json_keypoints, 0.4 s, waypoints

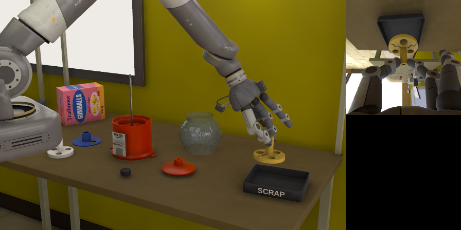R 695 -267 150, 23 -49 -84, 93 38 4, 13, tips 0 -18 175, 30 98 175, 0 18 177, -30 98 176. Camera -275 -1084 591, 58 76 -29, 79 -61 -1
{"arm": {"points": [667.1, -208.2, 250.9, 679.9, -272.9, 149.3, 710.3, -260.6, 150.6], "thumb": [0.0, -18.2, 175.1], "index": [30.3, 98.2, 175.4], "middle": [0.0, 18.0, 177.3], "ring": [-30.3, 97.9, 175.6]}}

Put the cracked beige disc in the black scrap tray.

{"arm": {"points": [675.3, -231.4, 199.6, 694.8, -294.2, 98.7, 713.3, -286.6, 99.5], "thumb": [0.0, -2.3, 168.2], "index": [30.3, 98.1, 175.5], "middle": [0.0, -5.5, 166.4], "ring": [-30.3, 97.8, 175.7]}}
